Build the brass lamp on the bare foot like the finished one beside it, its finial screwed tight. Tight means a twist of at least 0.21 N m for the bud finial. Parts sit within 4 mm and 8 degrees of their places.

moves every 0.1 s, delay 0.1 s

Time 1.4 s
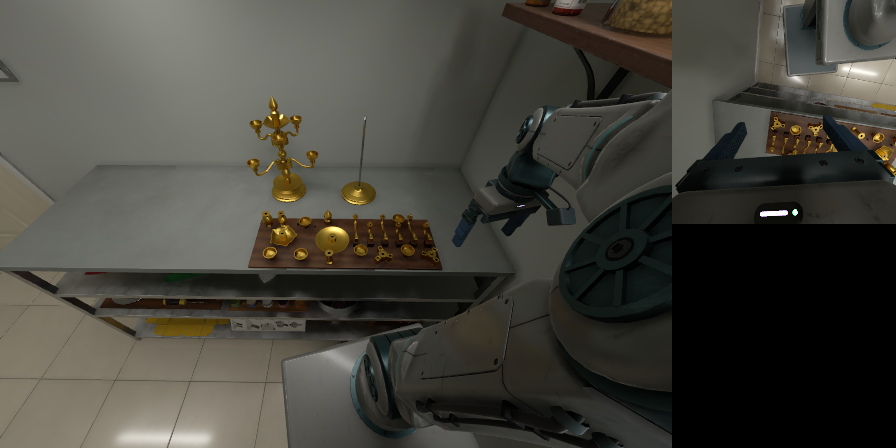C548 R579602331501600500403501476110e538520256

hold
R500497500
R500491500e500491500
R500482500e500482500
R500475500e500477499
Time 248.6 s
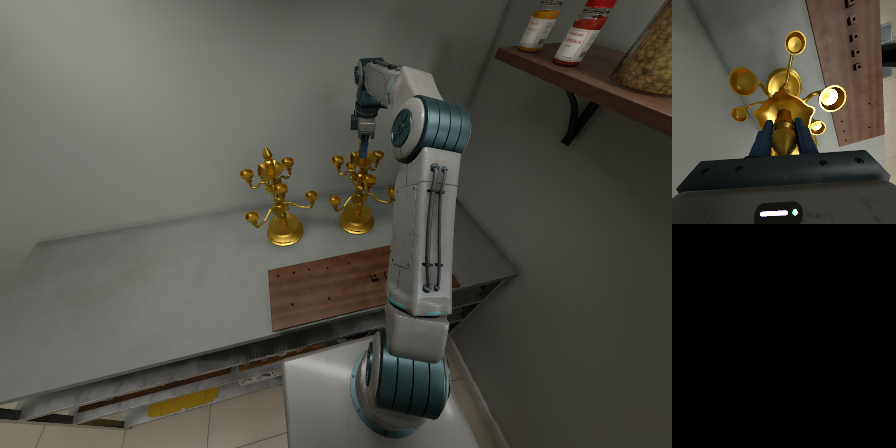C548 R523613428500600501476501403030e535548340

R500500499499561500500
R500500499499561500500
R500500499499560500500
R500500499499560500500
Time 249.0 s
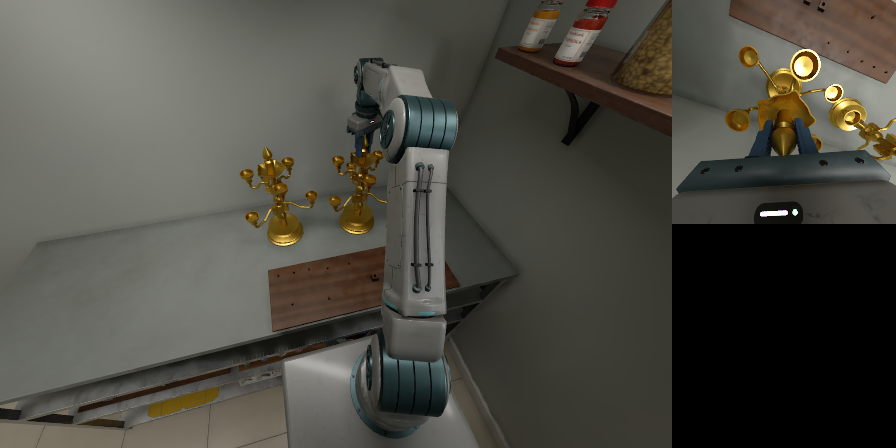C548 R523613428501600500411501454030e530547340

R500500499499560500500
R500500500500561500500
R500500500500561500500
R500500500500560500500
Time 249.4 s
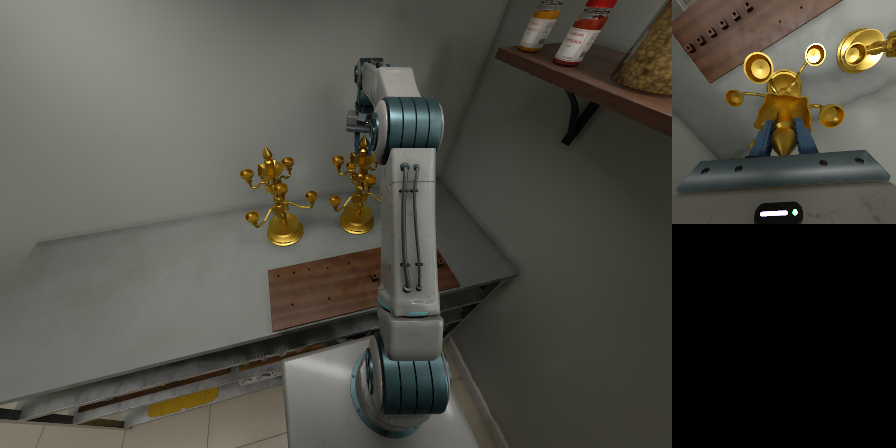C548 R523613428500600500407501537030e526547340

R500500500500560500500
R500500500500560500500
R500500500500561500500
R500500500500561500500
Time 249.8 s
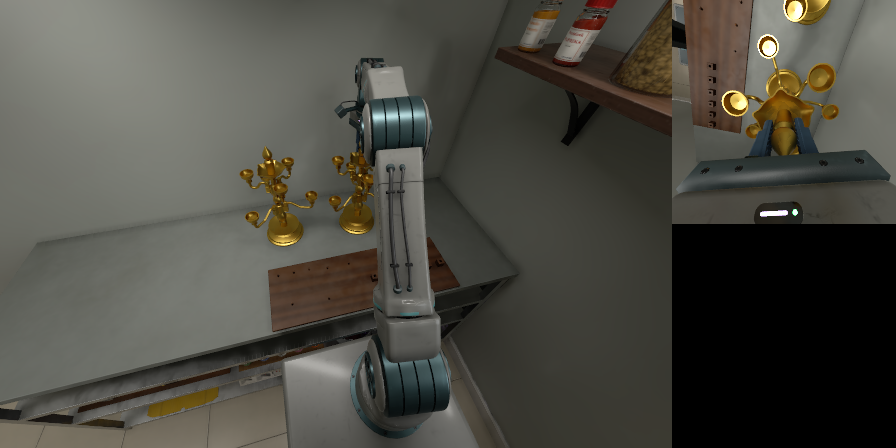C548 R523613428500600500457500590030e522548340

R500500500499561500500
R501500500499560500500
R501500500499560500500
R501500500499560500500
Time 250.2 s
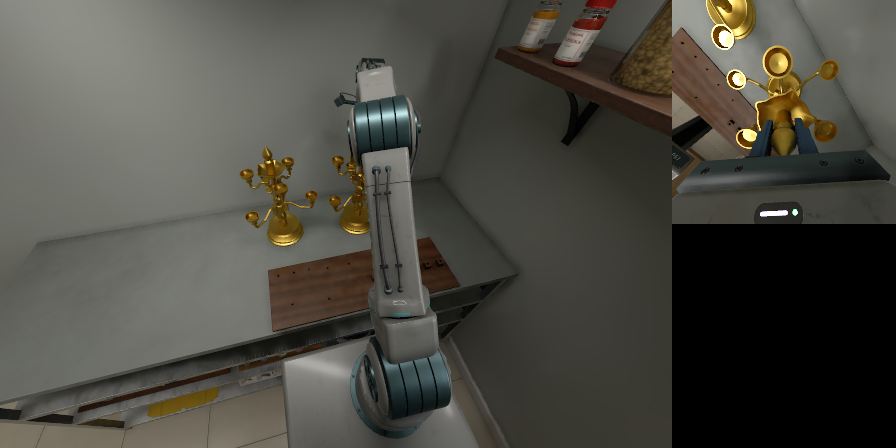C548 R523613428499600501550500587030e517548340

R500500500499561500500
R500500500499561500500
R500500500499557500500
R500500500499536500500
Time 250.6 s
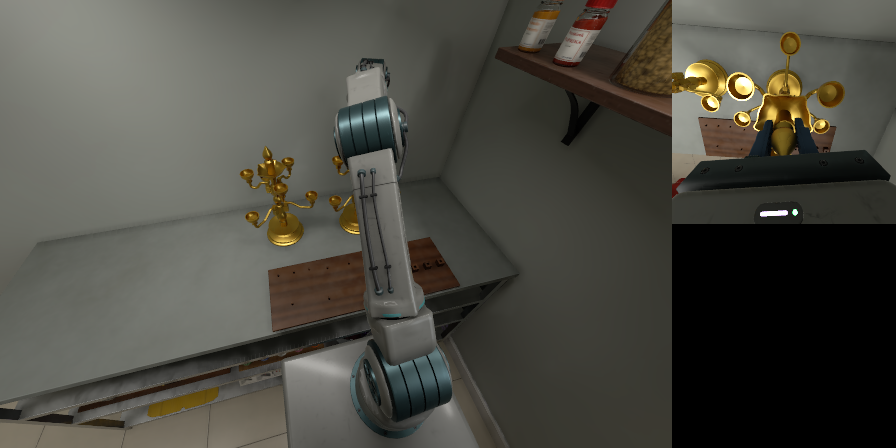C548 R523613428500600501598500519030e512549340

R501500500499514500500
hold
hold
R501500500499500500510
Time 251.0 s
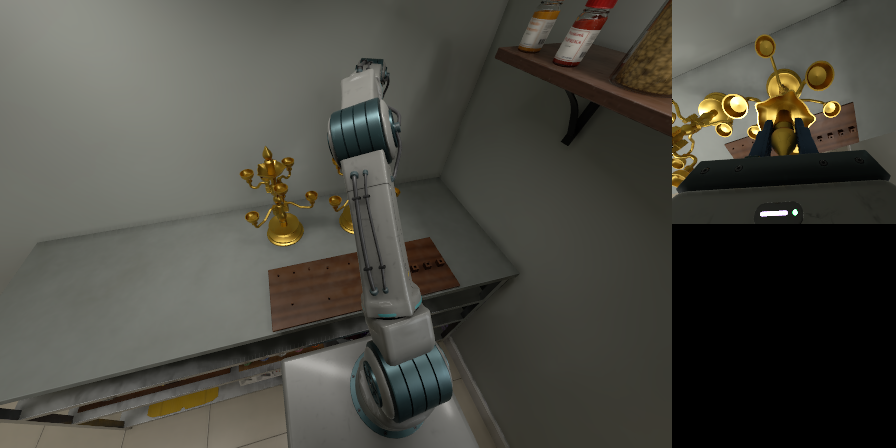C548 R523613428500600501600500498030e511550340

R501500500499500500507
hold
hold
R499500500500496500500
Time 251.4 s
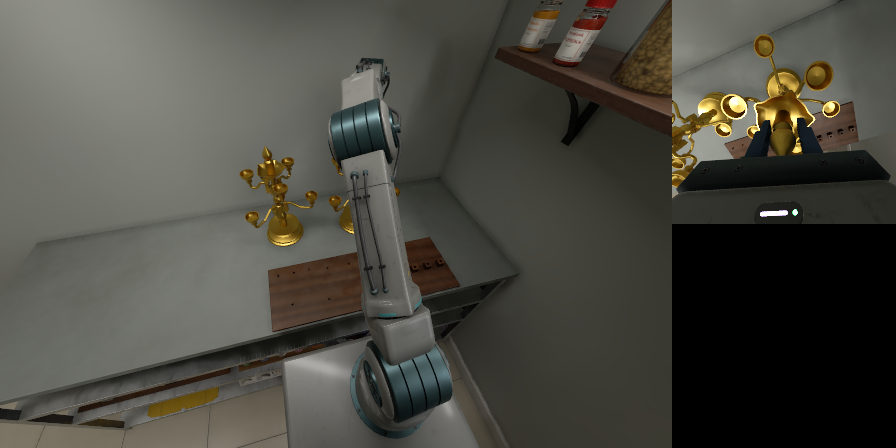C548 R523613428500600500600500497037e511550340

R500500500500478501500
R500500500501458501500
R500500500501446500500
R499500500500443500500e514496499
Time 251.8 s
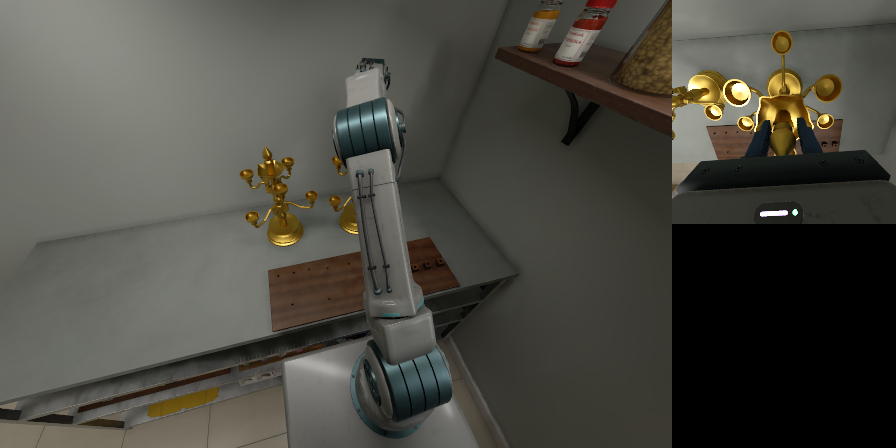C548 R523613428500600500589500545037e514549340

R500500500500443500500
R501499500500444500500
R500499499500444500500
R499500500500443501500
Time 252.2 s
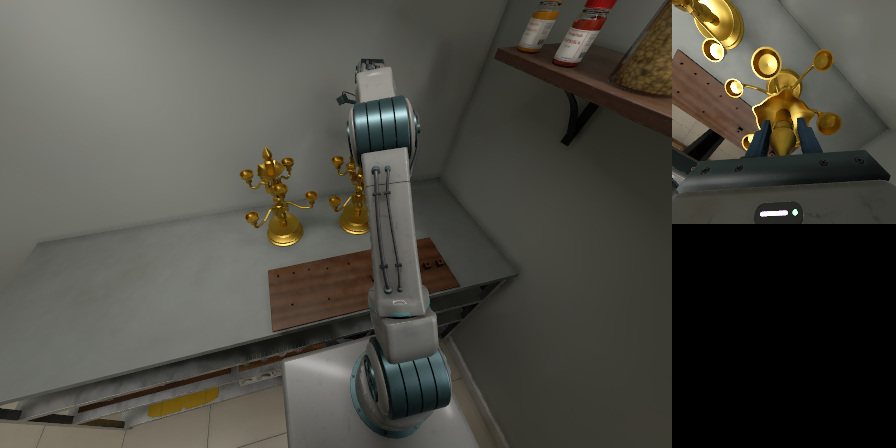C548 R523613428500600500530500596037e519548340

R500501500500443501500
R501500500500443500500
R500500500501444500500
R500500500500444500500
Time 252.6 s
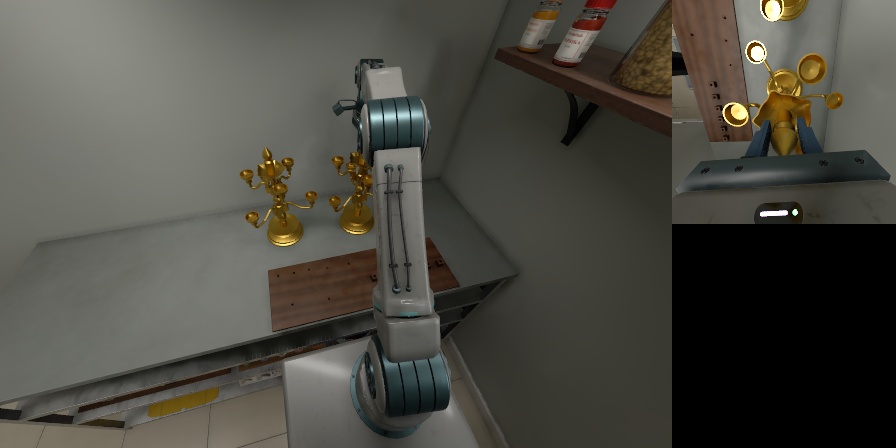C548 R523613428500600500460500592037e522548340

R501500500500444500500
R500500500500443501500
R500500500500443501500
R500500499500443500500
